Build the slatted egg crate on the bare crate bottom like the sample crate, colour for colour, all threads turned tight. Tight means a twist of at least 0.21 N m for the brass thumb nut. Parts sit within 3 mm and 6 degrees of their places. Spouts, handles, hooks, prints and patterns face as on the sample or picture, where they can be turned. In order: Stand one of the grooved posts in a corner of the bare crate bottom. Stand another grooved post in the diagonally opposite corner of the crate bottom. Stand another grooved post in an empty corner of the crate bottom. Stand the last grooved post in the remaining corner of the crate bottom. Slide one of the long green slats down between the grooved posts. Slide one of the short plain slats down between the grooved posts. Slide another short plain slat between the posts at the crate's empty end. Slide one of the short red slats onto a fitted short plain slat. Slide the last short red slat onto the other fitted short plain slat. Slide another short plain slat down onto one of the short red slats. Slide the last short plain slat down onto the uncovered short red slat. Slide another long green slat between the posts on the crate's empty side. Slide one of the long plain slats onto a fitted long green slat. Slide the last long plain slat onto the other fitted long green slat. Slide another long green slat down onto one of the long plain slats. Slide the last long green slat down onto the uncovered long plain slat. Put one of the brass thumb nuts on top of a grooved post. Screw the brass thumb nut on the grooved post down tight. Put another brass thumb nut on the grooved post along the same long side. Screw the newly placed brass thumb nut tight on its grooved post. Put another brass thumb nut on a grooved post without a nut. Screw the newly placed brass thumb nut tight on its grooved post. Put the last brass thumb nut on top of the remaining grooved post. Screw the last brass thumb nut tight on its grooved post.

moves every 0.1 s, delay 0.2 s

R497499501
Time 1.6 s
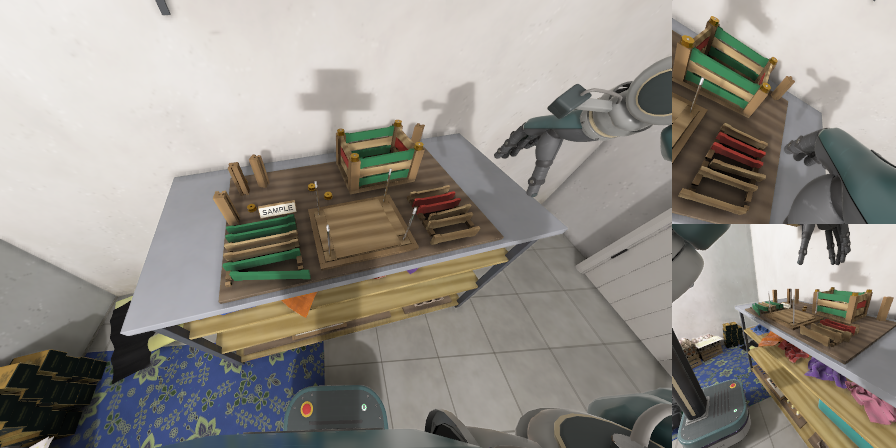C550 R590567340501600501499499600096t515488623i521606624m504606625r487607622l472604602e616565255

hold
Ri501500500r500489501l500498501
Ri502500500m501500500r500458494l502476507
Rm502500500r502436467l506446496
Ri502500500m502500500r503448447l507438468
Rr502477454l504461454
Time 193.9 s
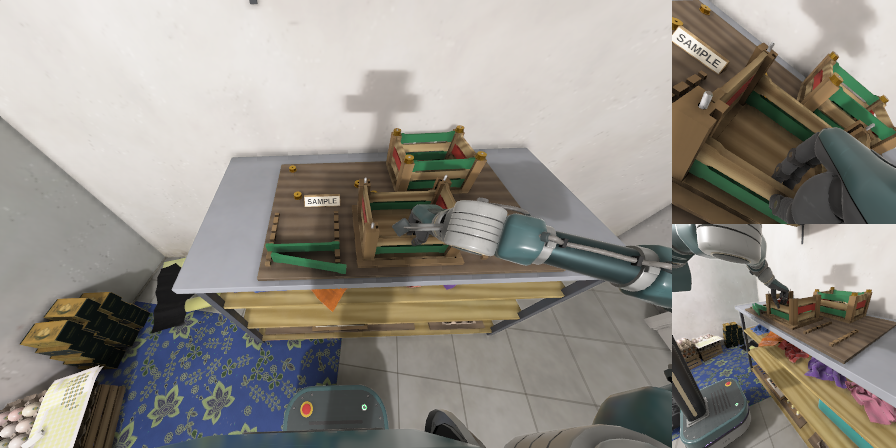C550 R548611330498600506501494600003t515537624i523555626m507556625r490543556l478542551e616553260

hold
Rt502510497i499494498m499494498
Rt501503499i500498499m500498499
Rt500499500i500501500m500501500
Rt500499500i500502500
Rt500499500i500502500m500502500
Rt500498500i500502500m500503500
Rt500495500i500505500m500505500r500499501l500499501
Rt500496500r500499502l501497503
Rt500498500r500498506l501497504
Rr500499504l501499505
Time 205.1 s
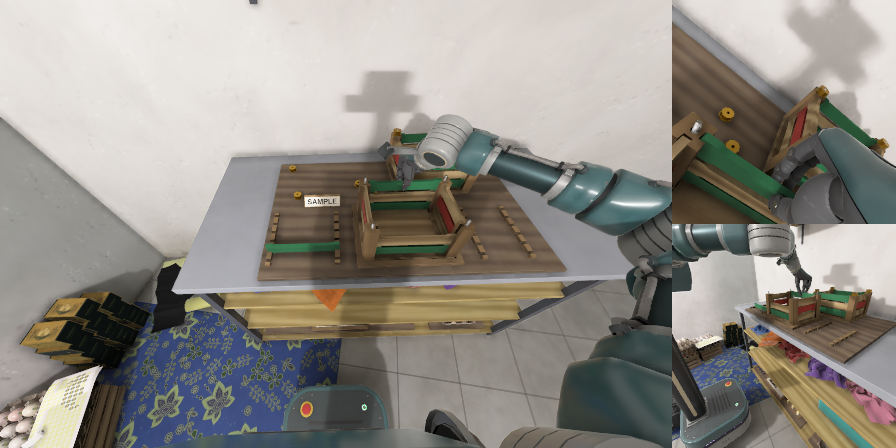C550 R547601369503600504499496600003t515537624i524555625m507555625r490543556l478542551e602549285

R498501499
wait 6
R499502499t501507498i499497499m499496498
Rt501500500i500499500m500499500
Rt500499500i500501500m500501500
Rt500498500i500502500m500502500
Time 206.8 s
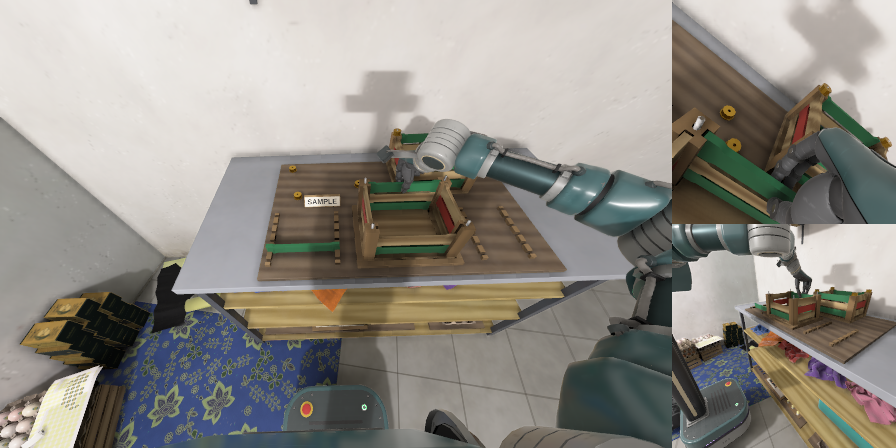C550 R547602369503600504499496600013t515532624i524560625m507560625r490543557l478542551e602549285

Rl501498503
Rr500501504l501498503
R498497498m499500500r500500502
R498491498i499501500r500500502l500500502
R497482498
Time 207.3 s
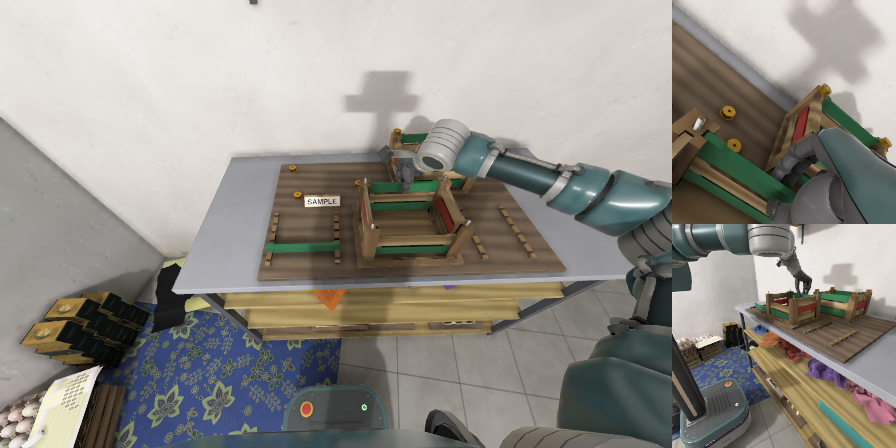C550 R547602369503600504499496600015t515532624i524561625m507562625r490541564l479539558e602549285

R496474498r500499501l500501501
R485476493
R468485484
R457495478e497496503
R453501477e496499505
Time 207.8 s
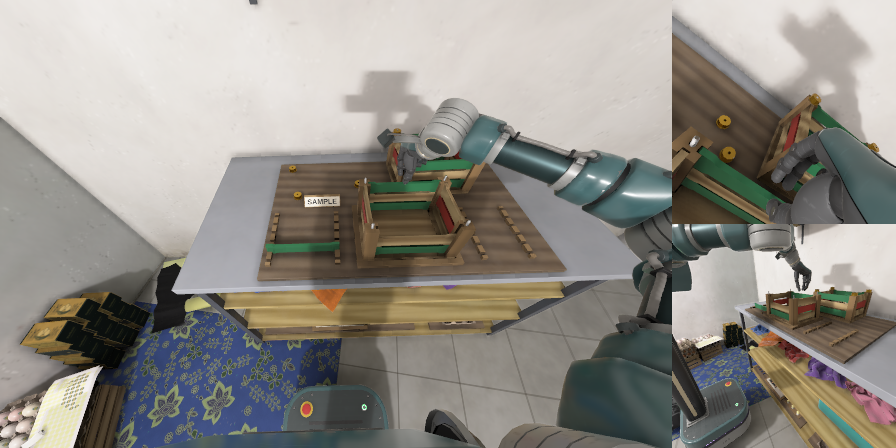C550 R542591367503600505499495600016t515532624i523562625m506562625r490540566l479539559e600545287

R454504477500499500500e493501507
R454507477e493501507
R454508477
R454509477499500501500
R454510478
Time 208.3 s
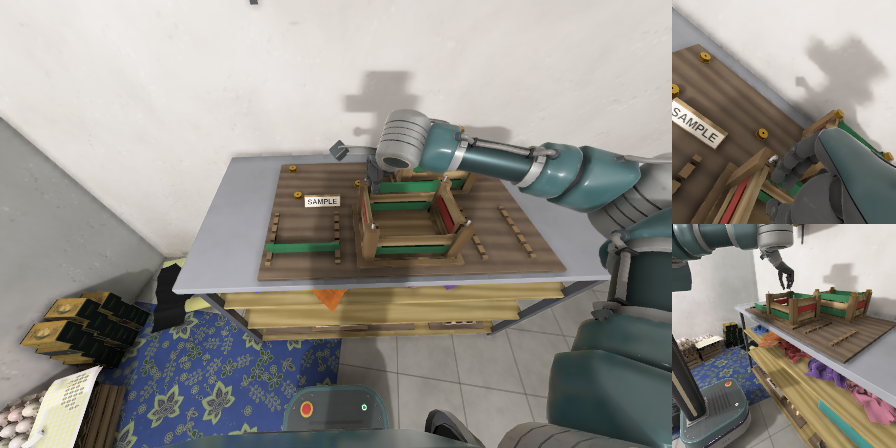C550 R519591355503600505498495600016t515532624i523562625m506562625r490540566l479539559e589543297

R455513478
R456515477500499500500
R457517478e482507510
R458521479
R459525480500500501500
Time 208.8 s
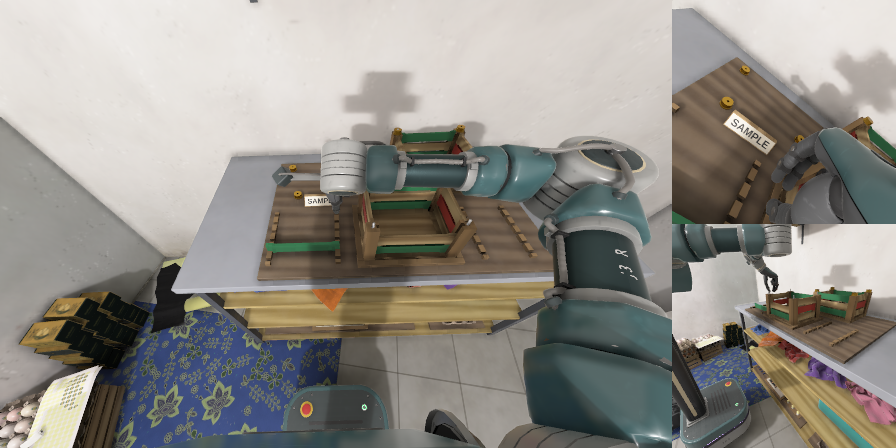C550 R495598343501600505498495600016t515532624i523562625m506562625r490540566l479539559e572546309

R466528483
R474529487
R482528491500499500500
R490523495e510510497
R496515498
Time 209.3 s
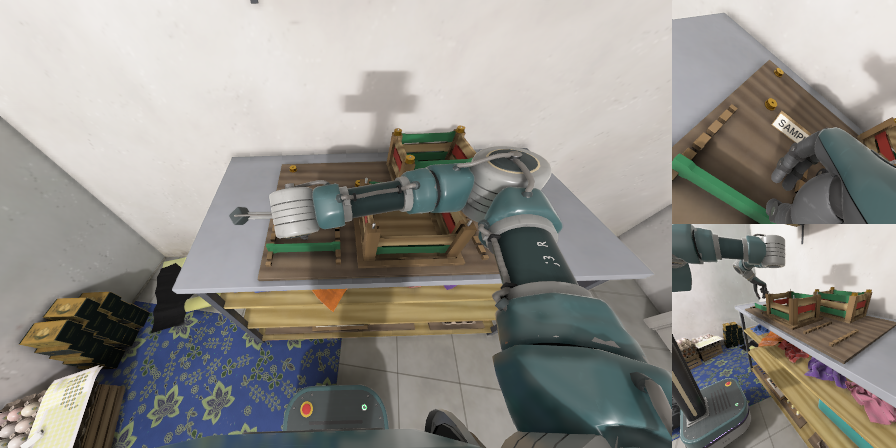C550 R478612334501600505498495600016t515532624i523562625m506562625r490540566l479539559e556557314

R498507499
hold
hold
hold
hold
hold
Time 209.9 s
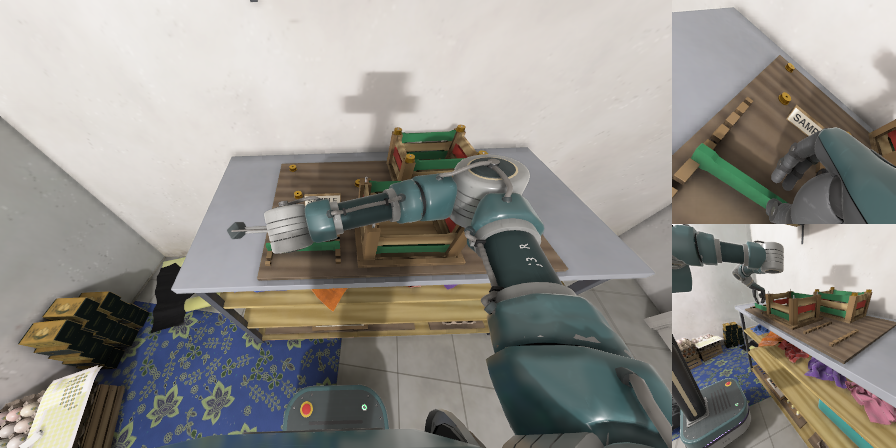C550 R476616333500600505497495600016t515532624i523562625m506562625r490540566l479539559e555557314

R500500500
hold
R499501500
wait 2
R498506500
R498511501
R498515501
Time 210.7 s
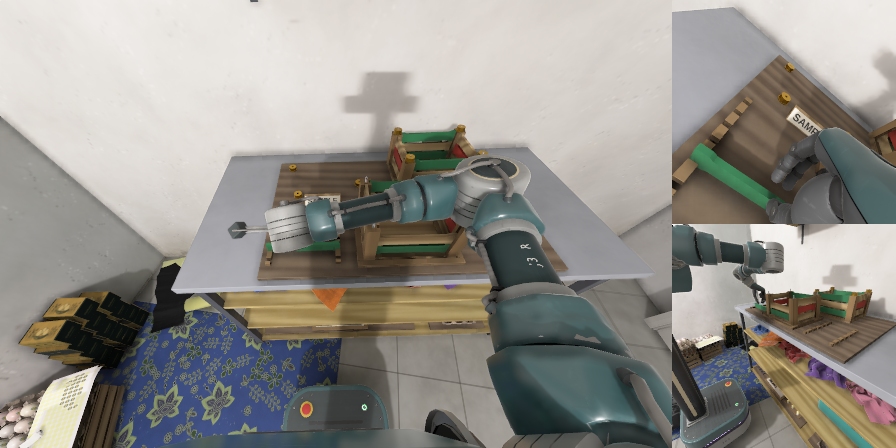C550 R476617334500600505497495600016t515532624i523562625m506562625r490540566l479539559e555558314

R499515500
R499513499
R499511499
hold
hold
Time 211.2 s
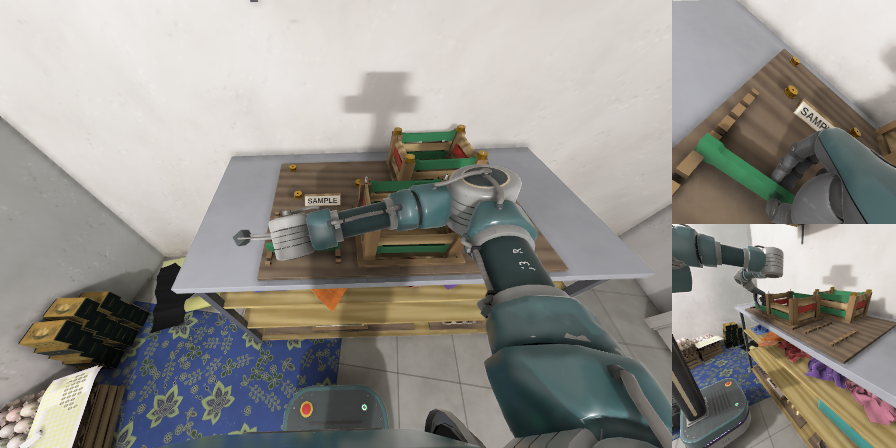C550 R476623334500600505497495600016t515532624i523562625m506562625r490540566l479539559e555562313

R499501500
hold
Rt500503500i500498500m500497500
Rt500505500i500496500m500495500
Rt500505500m500495500
Rt500505500i500496500m500495500
Rt500505500i500496500m500495500
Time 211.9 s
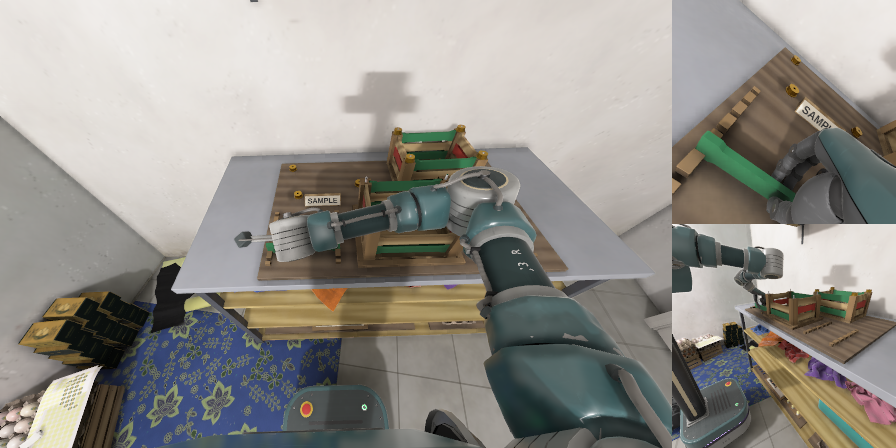C550 R476624334500600505497495600008t515535625i523559625m506558626r490540566l479539559e555562313

Rt499500500i500496501m500499500
Ri500497500
Rt500508498i500498499m500496498
Rt501514495i499497497m500494497r500500498l500500498
R499500499t502518493i499495497m500492496r500500497l501500497
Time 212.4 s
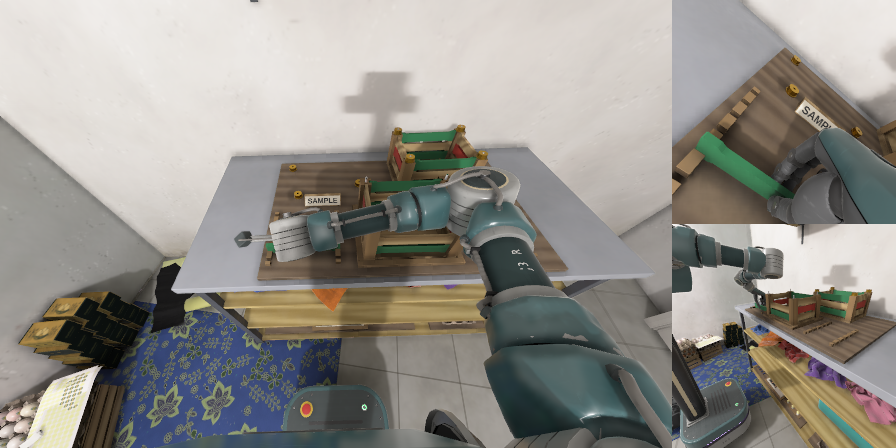C550 R476624334500600505497495600005t515536625i524556626m506556626r490540566l479539559e555562313

R499497499t502516494
R499492500i499493498r500500497l501501497
R499486500t501514495r500500497e520489496
R499475500l500500498e520482497
R501465499r500500497l500500498e522476497
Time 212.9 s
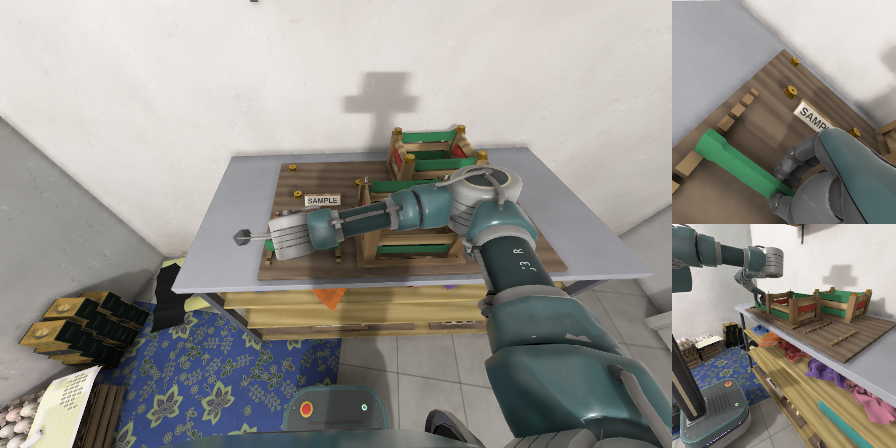C551 R476621334500600505497495600003t516538624i524556625m507556626r490540561l479540555e555561313

R506457499501500500500e528474494
R511451499r500501497l500501498e534472492
R519453498
R526456497
R533459498t502514495r500501499l500501498e554479477
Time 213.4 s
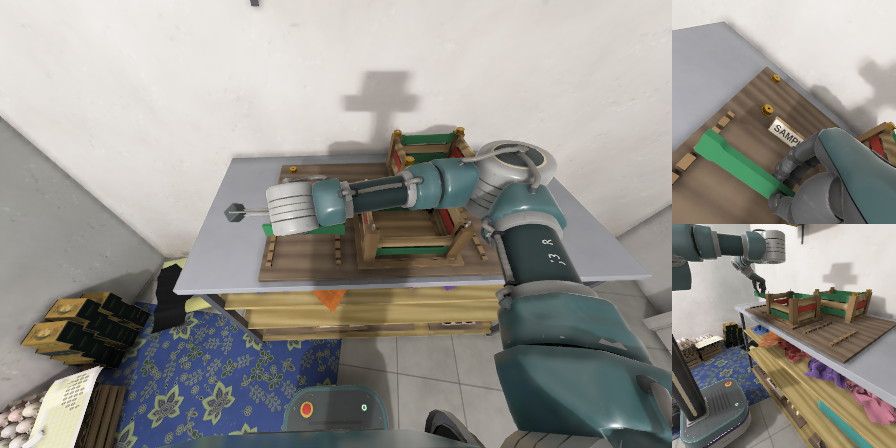C550 R482598334500600506497494600003t515538624i524556625m507556625r490540558l478541553e561548313

R538465497500500500500e559483471
R542471496e564488464
R546477496m499492496r499501499e567494457
R549483496e566501451
R550487496e565506445
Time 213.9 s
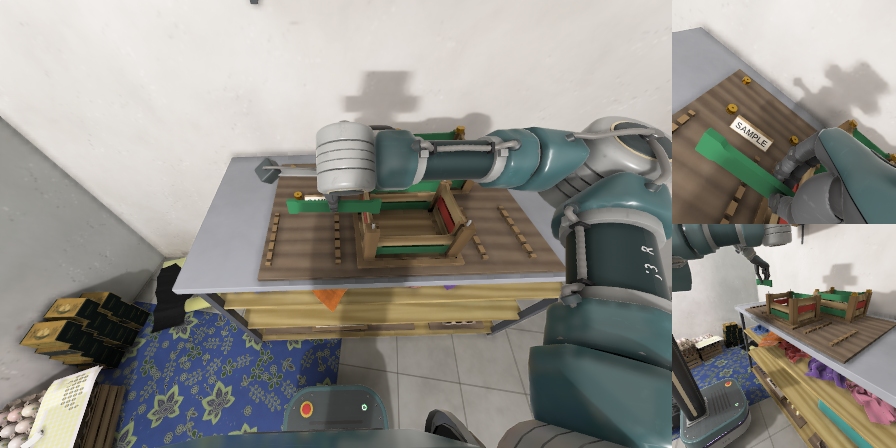C550 R504580333500600506497494600003t516538624i524556625m507556625r490541557l478542551e583538301

R551494496e562511439
R551499496501500500500e558513432
R551505496
R549511495
R541518496
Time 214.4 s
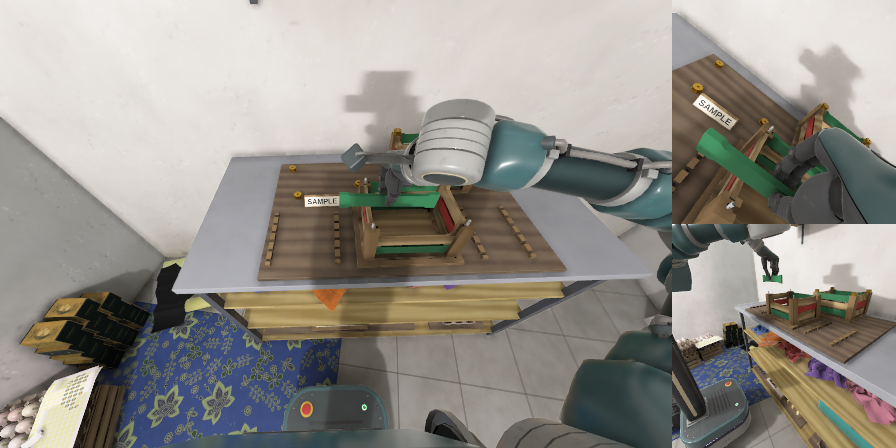C550 R532577331500600507497493600003t516538624i524556625m507556625r490542556l478542551e607541277

R532523497
R519524499500501499500
R508520499
R500512500
hold
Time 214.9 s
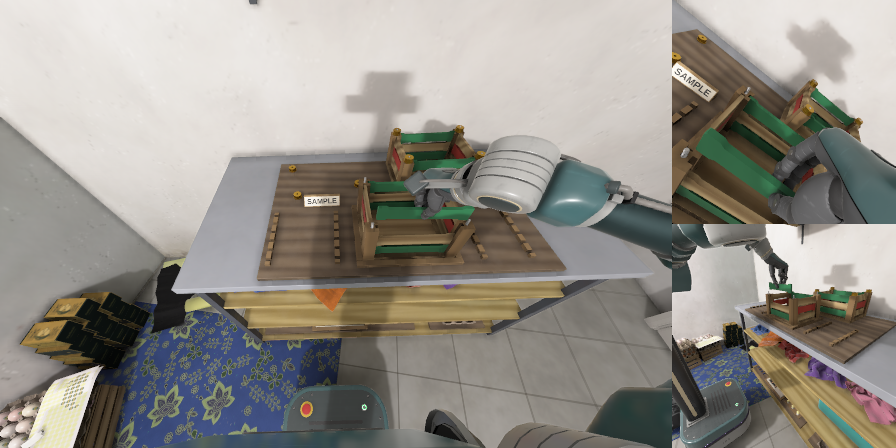C550 R548587330500600507498493600003t516538624i524556625m507556625r490542556l478542551e616547260

R497501499
hold
hold
R497502499499499501500
R497504499499498501500
R497505499499497501500
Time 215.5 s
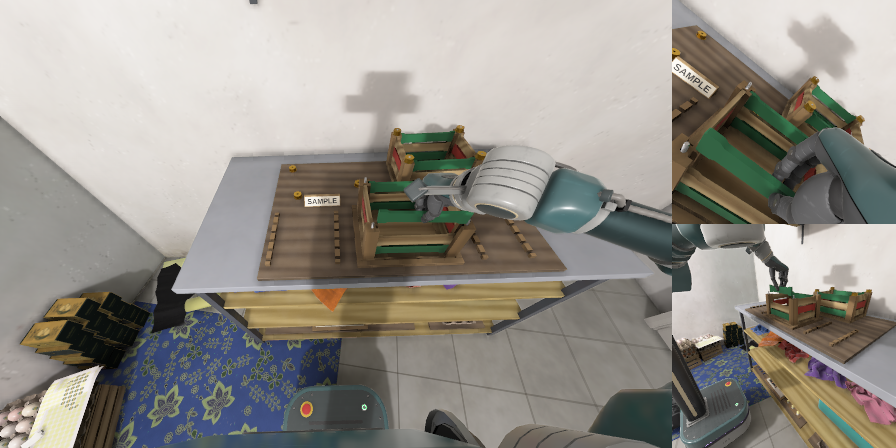C550 R548589330500600507497493600003t516538624i524556625m507556625r490542556l478542551e616548260

R497505499
R497505499
R497506499500499500500
R498506499
R499505499500500499500
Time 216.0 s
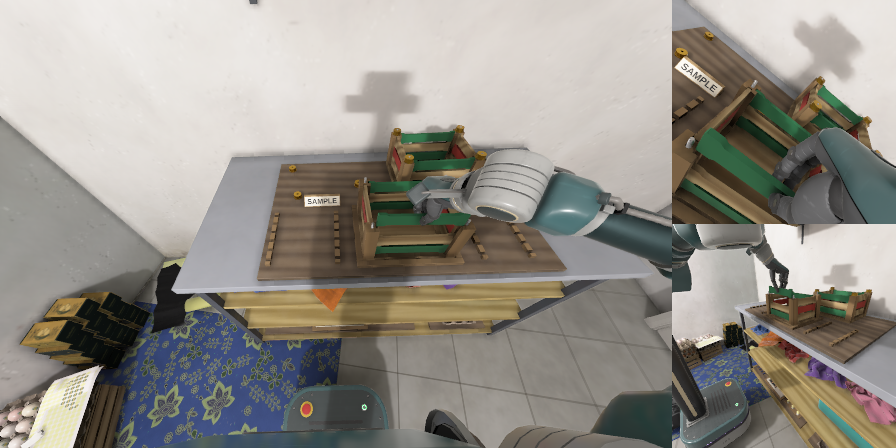C550 R548591330499600506494494600003t516538624i524556625m507556625r490542556l478542551e616549259

R499505499
R497506499500500498500
hold
R497502500
hold
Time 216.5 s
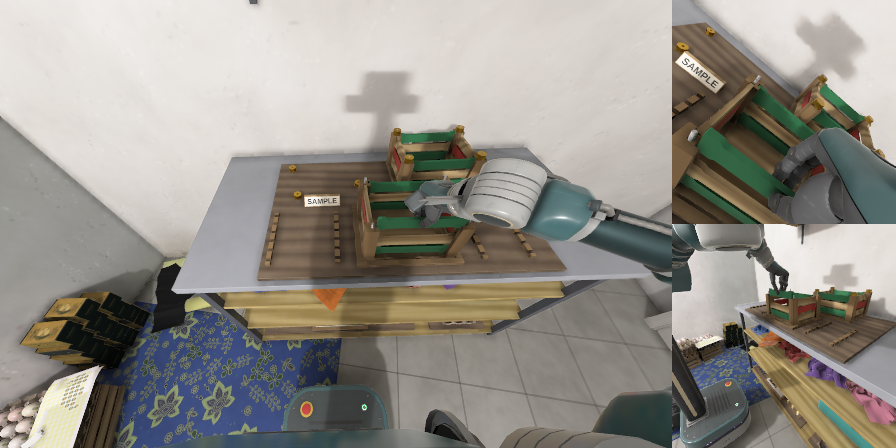C550 R548593330501600507494493600003t516538624i524556625m507556625r490542556l478542551e616549259

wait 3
R497501499
R496501498
R496501498499500500500
hold
hold
R498506500t502514496i498492497r500501500
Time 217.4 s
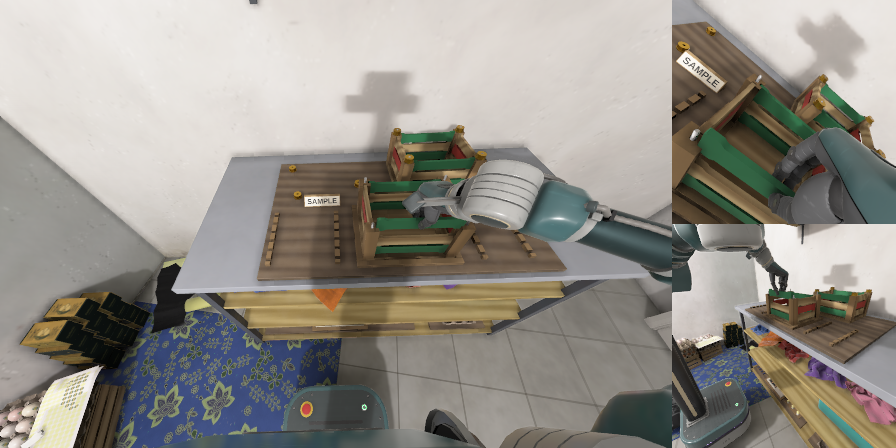C550 R548594329500600506494494600003t516538624i524556625m507556625r490542556l478542551e616549259

R498511499
R498515499
R498515499
R498513499
R498509499
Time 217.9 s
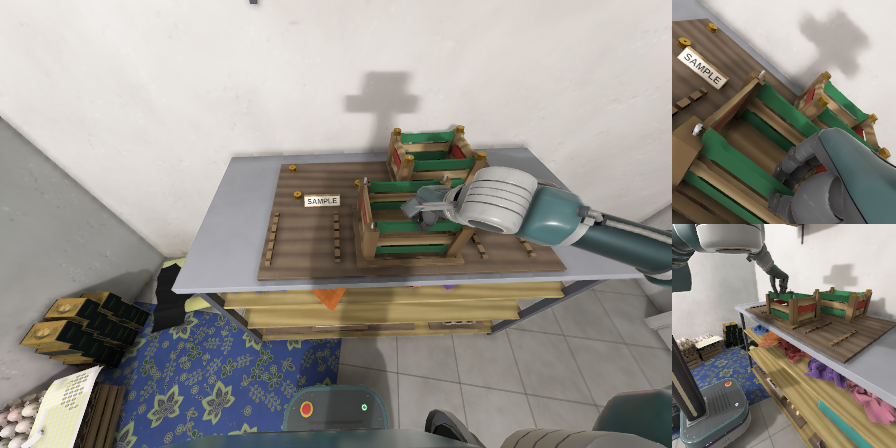C550 R548598329500600506494494600003t516538625i523556625m507556625r490543556l478542551e616551259

R498505499
hold
R497502499
hold
Rt501511497i499494498m499494498
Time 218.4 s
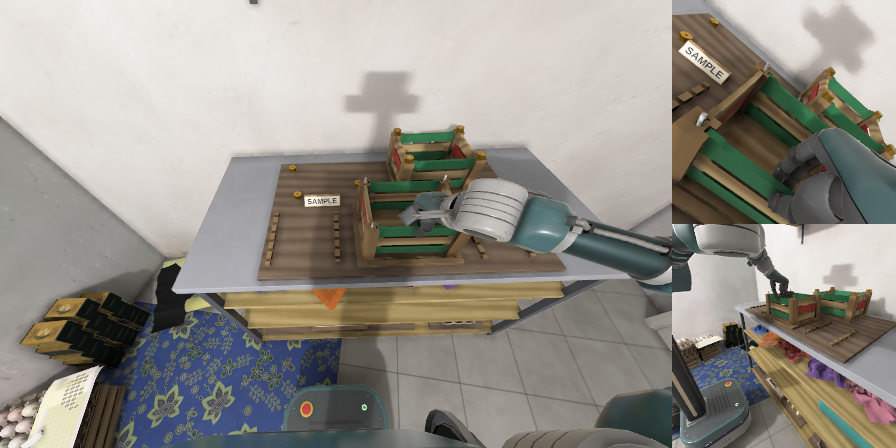C550 R548601329500600506494494600003t516538625i523556625m507556625r490543556l478542551e616551259

Rt500504499i500498499m500498499
Rt500499500i500501500m500501500
Rt500499500i500502500
Rt500498500i500502500m500502500
Rt500498500i500502500m500503500
Rt500494500i500505500m500506500r500499501l500499501
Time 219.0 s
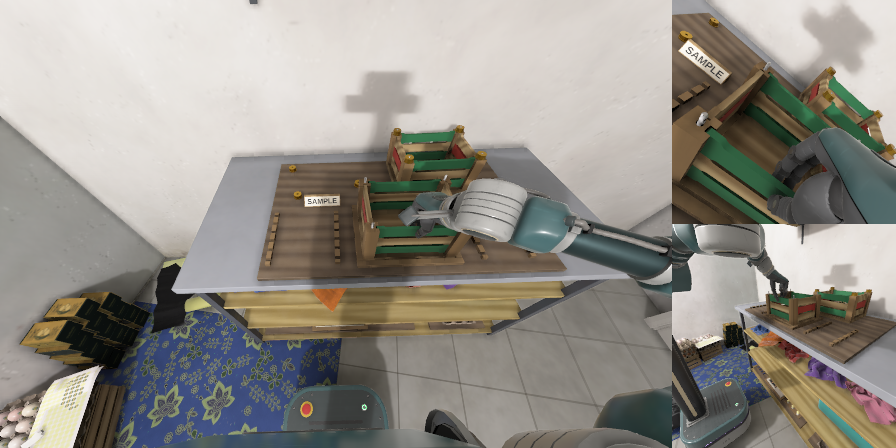C550 R548601329500600506494494600007t516536625i524558625m507557626r490543556l478542551e616551259

Rt500490499i500511500m500510500r500499504
Rt500487499i500514500m500513500l501498505
Ri500509500r500499507l501499504
Rl501498504
Rr500499505l500499505
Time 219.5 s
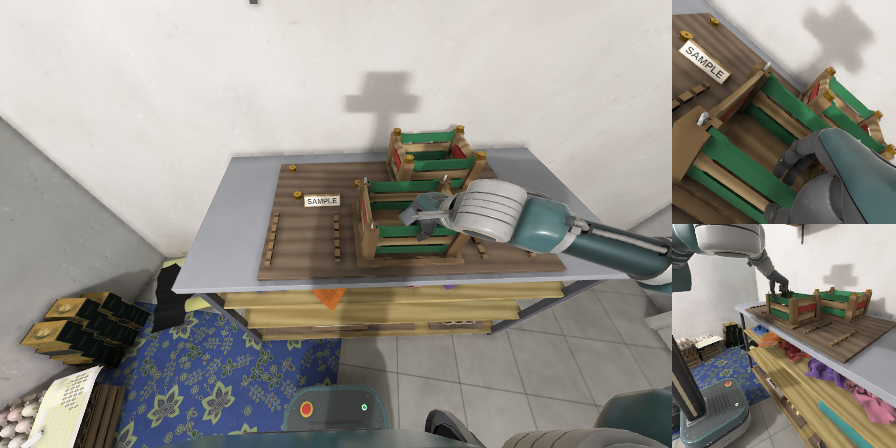C550 R548601329500600506494494600033t515523624i524572625m507571625r490541561l478540555e616551259

Rr500500502
Rr500500502
R498500500
R498494500
R497486500
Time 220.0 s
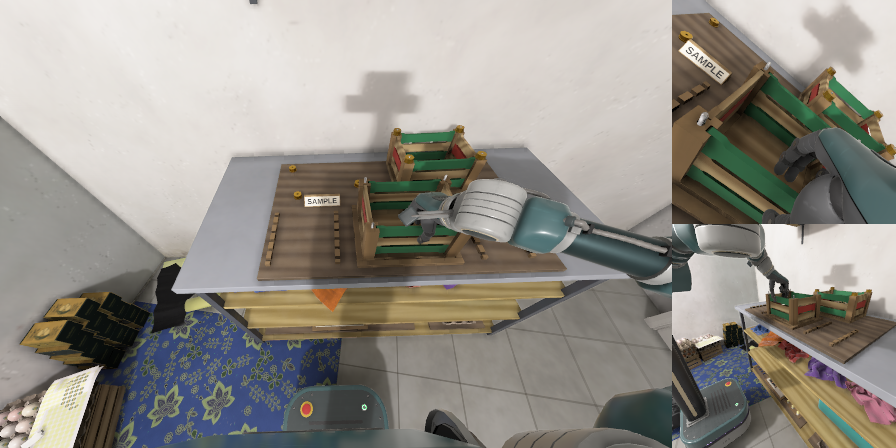C550 R548601329500600506494494600037t515521624i524572625m507573625r490541566l478539559e616551259

R495479506500499499500
R491476515500497500500
R486480530499496500500
R481486541499495500500
R479492547499494500500
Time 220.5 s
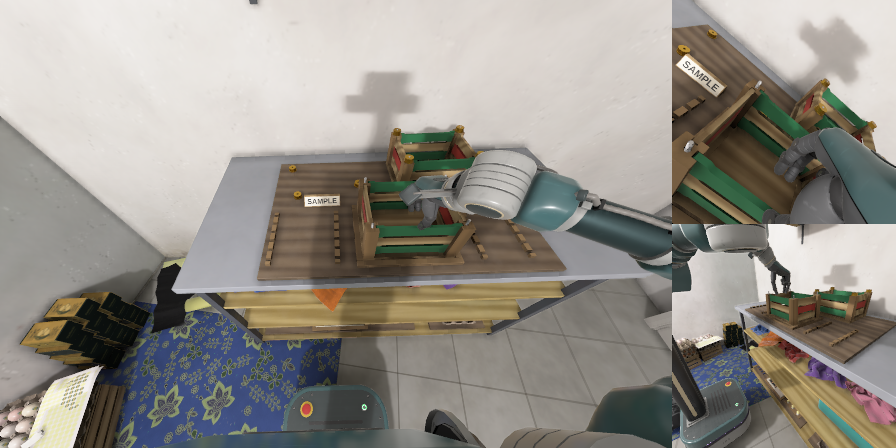C550 R545591337501600506491495599037t515521624i524572625m507573625r490541566l478539560e614549266

R479497547499493500500
R479501547499493500500
R479504547500494500500
R480507547500494500500
R480510547500493500500
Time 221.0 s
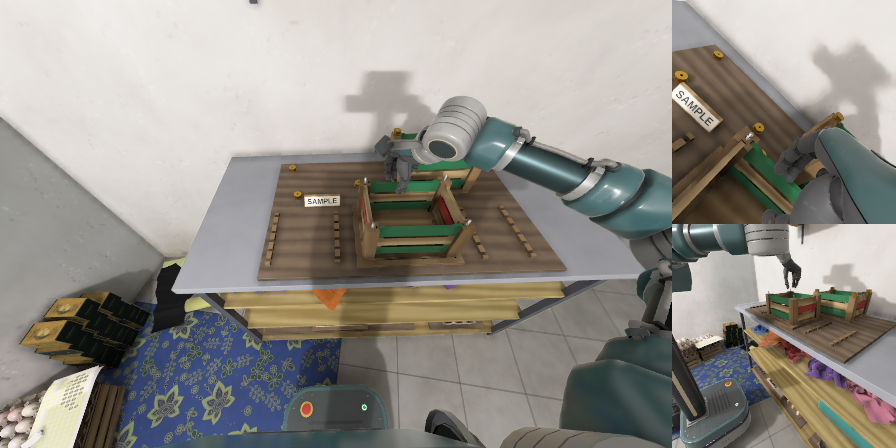C550 R535589362500600503479497598037t515521624i524572625m507573625r490541566l478539560e601549286

R480513546500493500500
R481517545500493500500e478496520
R482522544500493499500e475498520
R483525542500494499500e474509517
R484533537500494500500
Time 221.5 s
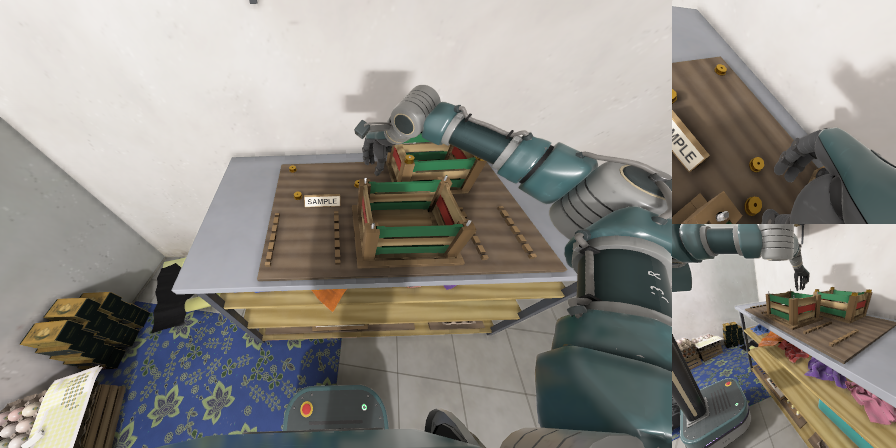C550 R525597387501600501466499594037t515521624i524572625m507573625r490541566l478539560e584549301

R486536533500494500500
R489539523500495500500
R493538514501496500500
R497532506501497500500
R498523502500498500500
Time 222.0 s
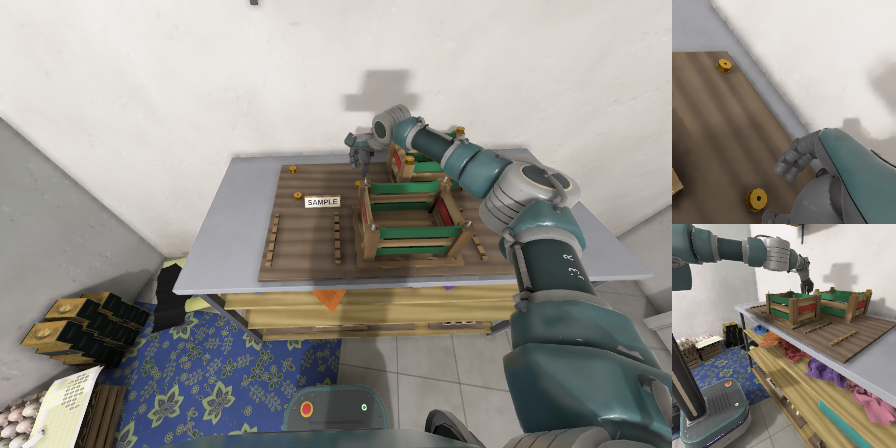C551 R519616402501600500457501590037t515521624i524572625m507573625r490541566l478539560e567560309

R498512499
hold
hold
hold
hold
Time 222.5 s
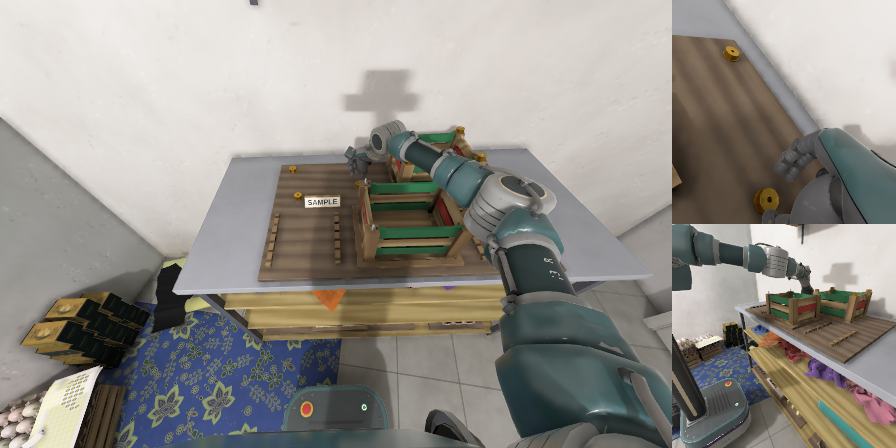C551 R518622403501600500455501589037t515521624i524572625m507573625r490541566l478539560e565563310

R499500498
R500500498
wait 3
R499506498500499499500
R500511498
R499515498
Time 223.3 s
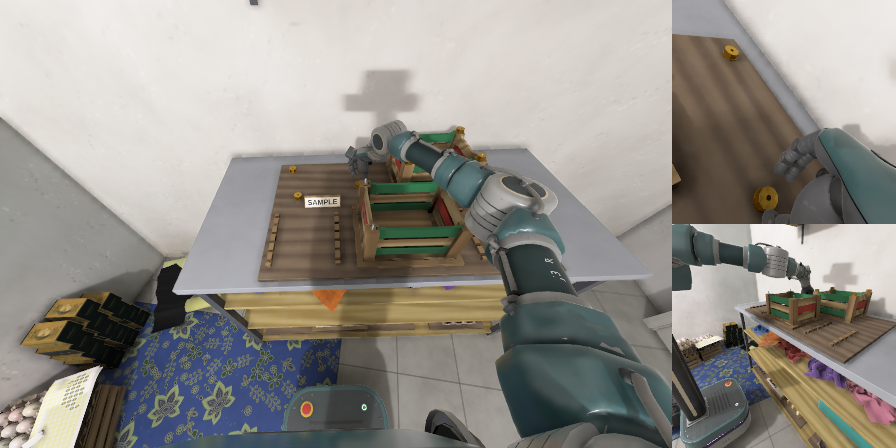C551 R519622403501600500455501589037t515521624i524572625m507573625r490541566l478539560e565564310

R499514498
R499512498
R499510498
R498506498
hold
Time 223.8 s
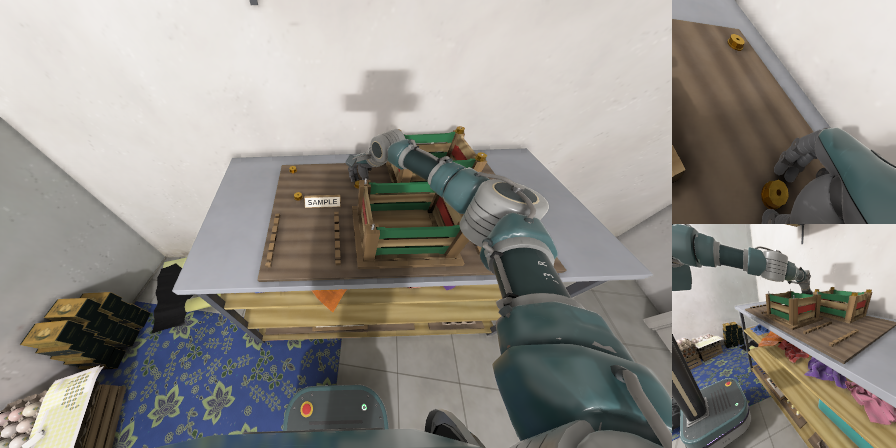C551 R519629403502600500454501589037t515521624i524572625m507573625r490541566l478539560e564567309

Ri500501500
Rt499500500
Rt500502500i500498500m500497500
Rt500505500i500496500m500495500e508500498
R498503498
Ri500496500m500495500
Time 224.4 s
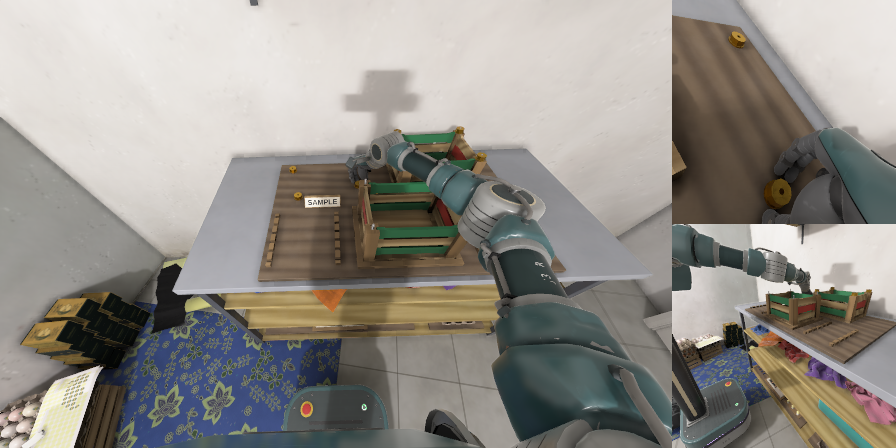C550 R519629403501600500454501589035t515521624i524571625m507571625r490541566l478539560e564566310

R499503498t500505500i500496500m500495500
Rt500506500i500496500m500495500
Ri500496500m500495500
Rt500507500i500496500m500495500
Rt500508499i500496500m500495500
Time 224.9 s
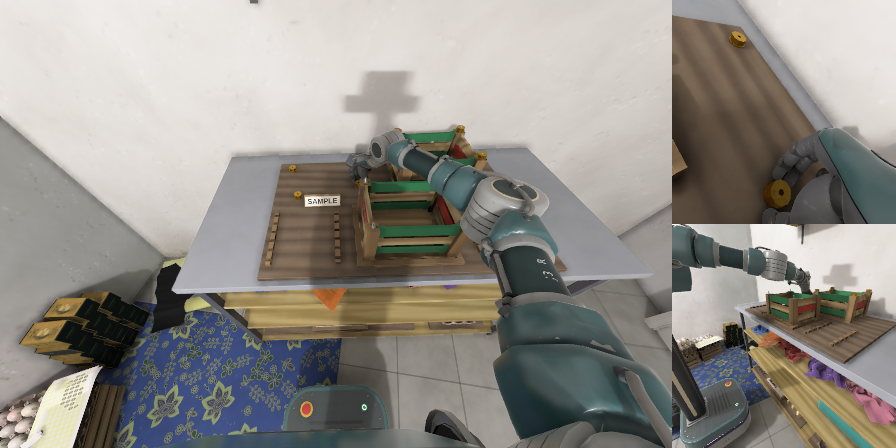C550 R519628403502600499454501589027t515522625i524565625m507564625r490541566l478539560e564565310

Rt500509499i500496500m500494500
Rt500510499i500496500m500497500
R498503499t500505499i500495500m500500499
R498501498t500508499i500499500m500497499
R498496498t501513497i499497499m499494498r500500498l501501498
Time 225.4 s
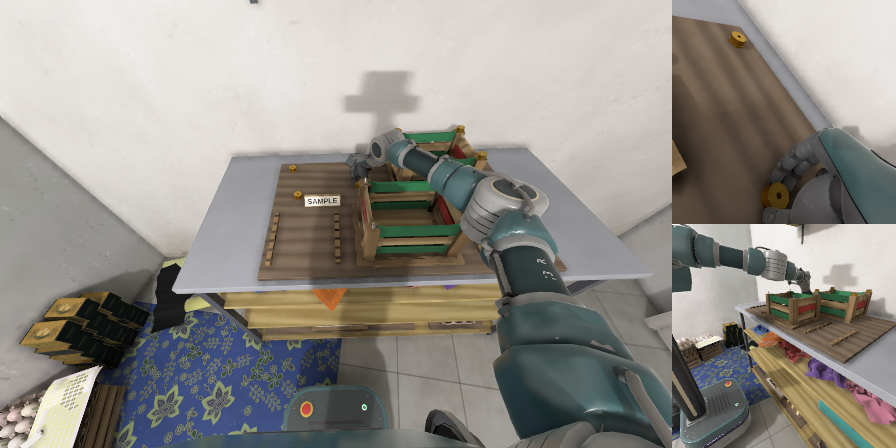C550 R519628403502600499454501589021t515524626i524560626m507560626r490541566l478539560e564565310

R499488498t501519495i499495498m499492497r500500497
R500475497501496500500i498493497m499491496l501501497
R502465494500490500500r500500497
R507460487500483500500i498492497m500490495r500500497l501500498
R513459479500477501500l500500498
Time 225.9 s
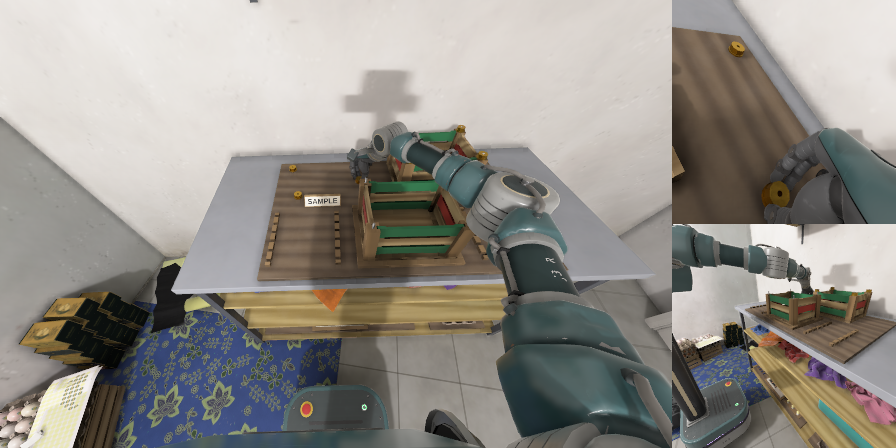C551 R520619402502600500448501586018t515527625i524561625m506560626r490541563l479540557e567561309

R520463472500474501500r500500497l500500498
R523467467500471500500e533492483
R525473463499469500500r500501497l500501498
R527476461499469500500
R528481461499468500500
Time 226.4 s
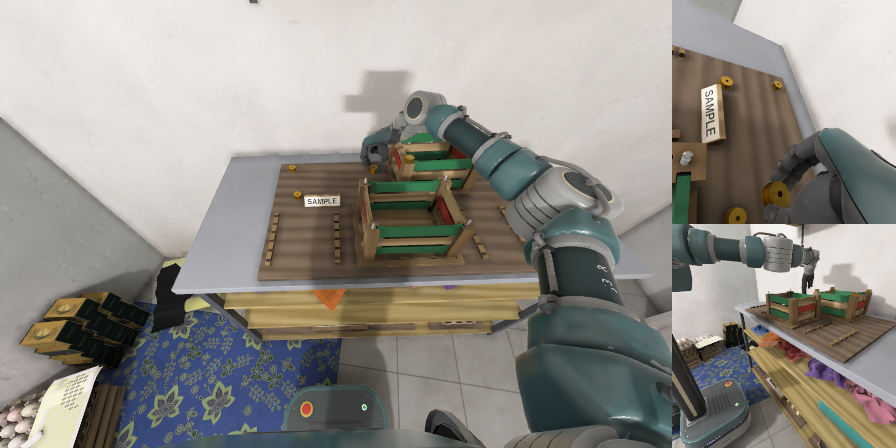C551 R531601388501600500414501551019t515527625i523560625m506560626r490541559l479540554e581556303

R528484460499468500500r500501498l500501498
R528487459499468500500
R529489459499468500500
R529490459499468500500t501516496r500501499e517496486
R530492458499468499500
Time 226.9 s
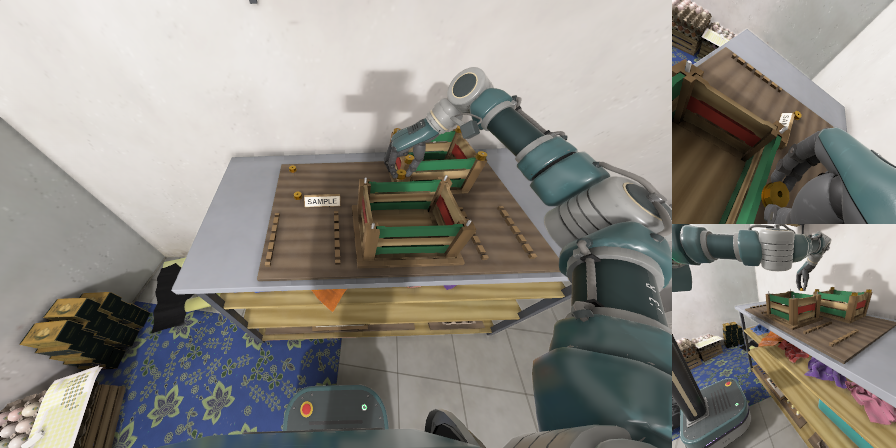C551 R547592368501600501400501495019t515527625i523560625m506560626r490542557l478542551e591556296

R530493458499468499500
R530494458498469500500
R530496457498470500500e519497480
R530498458499472499500e522491475
R528499461499475499500e522486474
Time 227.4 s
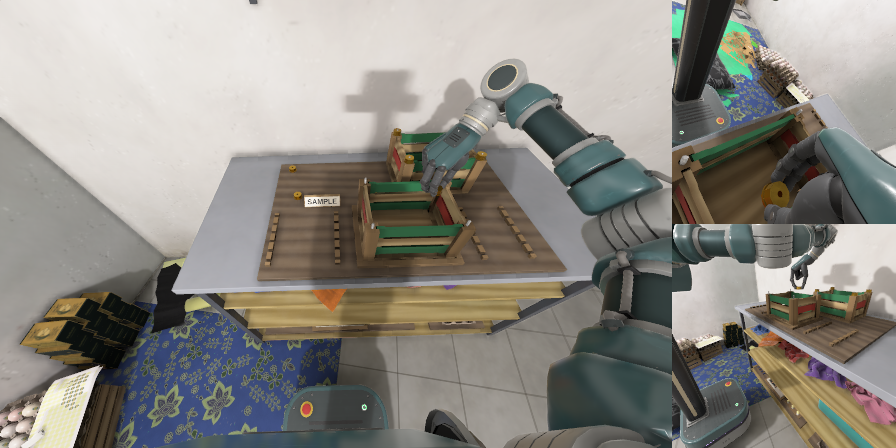C551 R563588346501600500419501442019t515526625i523560625m506560626r490543556l478542551e599553287

R524502466499479499500
R517505475499485500500
R510507483499490500500
R504505491e506491490
hold
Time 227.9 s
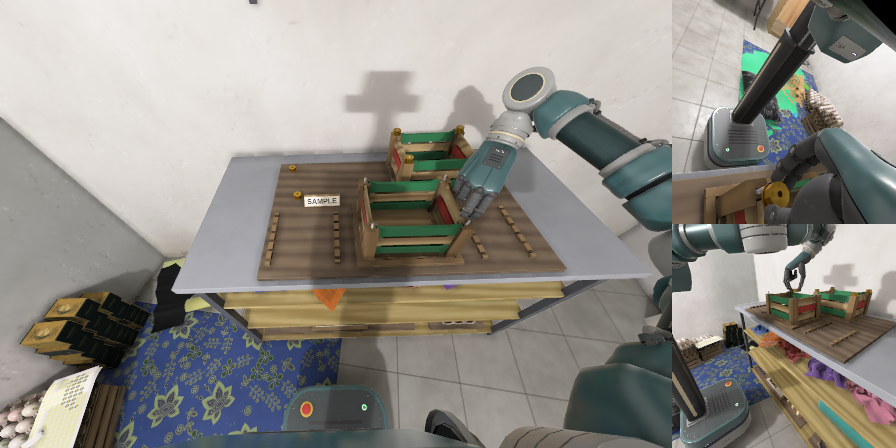C550 R575589331501600500443500418019t515526625i523560625m506560626r490543556l478542551e607548278

hold
hold
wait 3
R498500500
hold
hold
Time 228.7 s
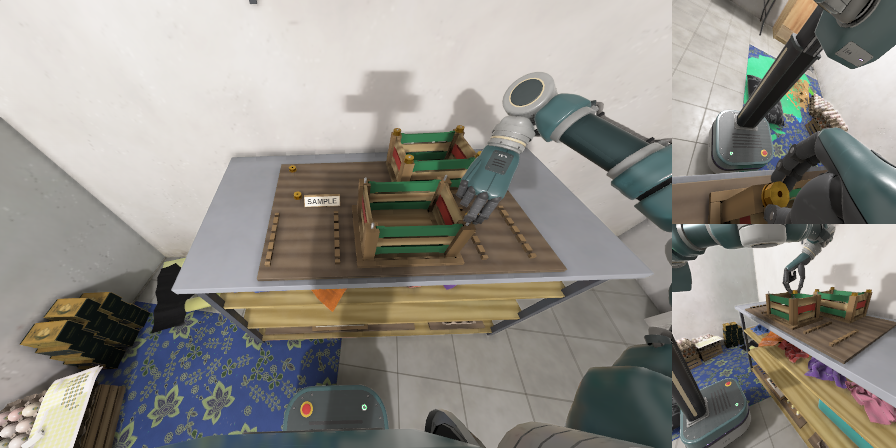C550 R576589330501600499444500417019t515526625i523560625m506560626r490543556l478542551e607545277

hold
R498500497501499501500
R498501496502499502500
R498502496502500503500
R498502497502500503500
R498502498
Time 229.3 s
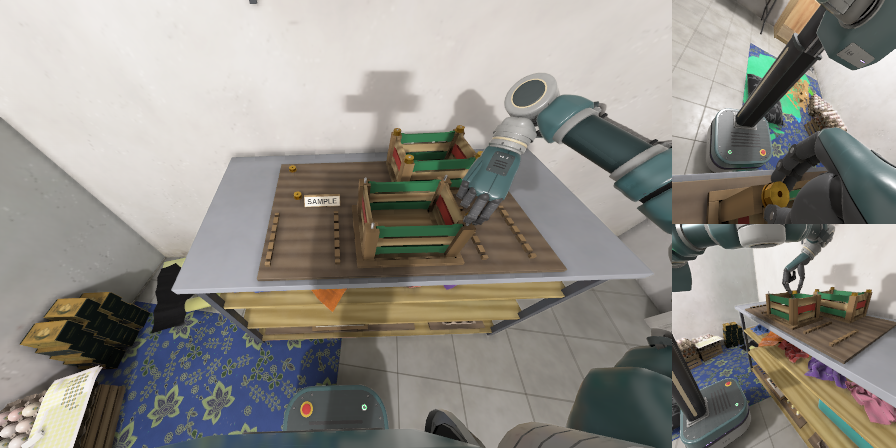C550 R576590329498600501444500417019t515526625i523560625m506560626r490543556l478542551e608546276

R498503499
R499506499
R499507499
hold
hold
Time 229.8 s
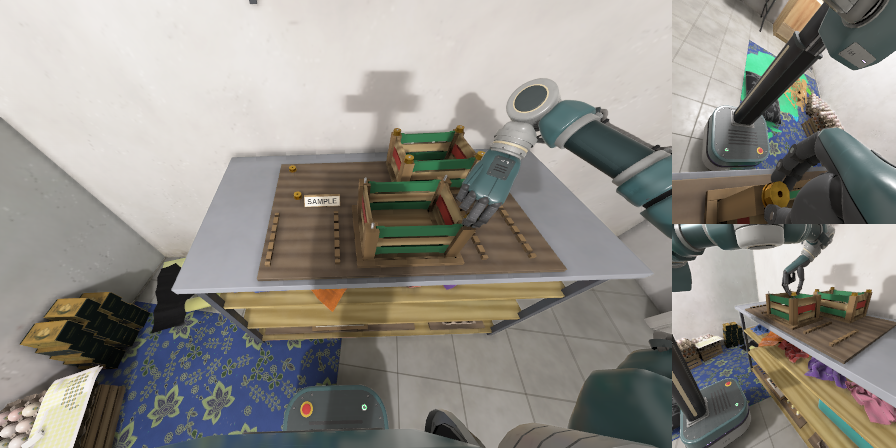C550 R576592329497600502445500417019t515526625i523560625m506560626r490543556l478542551e609547275

hold
R498504499498500497500t500515497i499493498
R497508499497500495500t500514497m500491496
R497507500t501513497i499494498
R498504500t501512497i499496499m499492497
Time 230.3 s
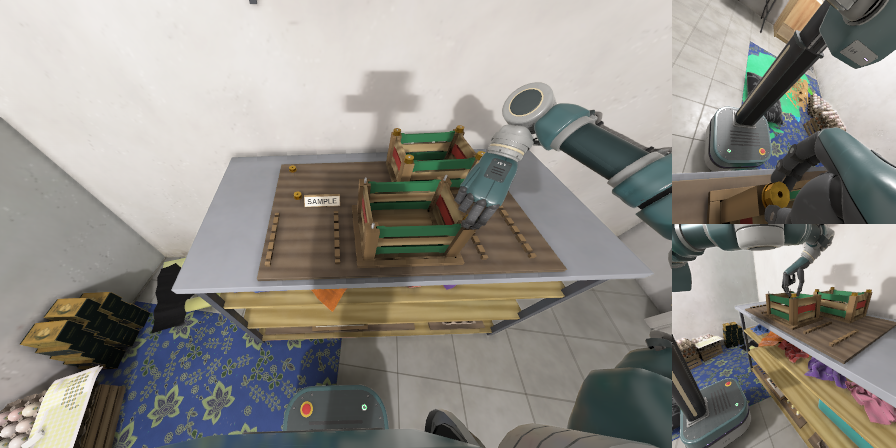C550 R576594329500600500445500417019t514526625i524560625m506560626r490543556l478542551e608547276

Rt501511497m499493497
R499503499500502500500t501510498i499497499m499494498
R498503500500508500500
R498502500500516499500t502513497m500493497
R498502500500526499500t502514497i499495498
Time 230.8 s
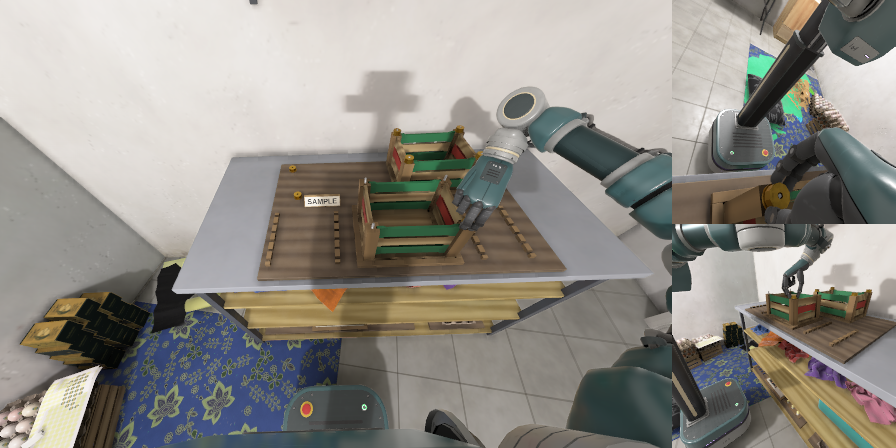C550 R575594329501600499441500419019t514525625i523560625m506559626r490543556l478542551e608547276

R498502501500535500500
R499502501501543500500t502514497m500492497
R499502501501549500500t502516496i499494498m499491496e518502457
R499502501500551500500i499493498
R500502501500552500500
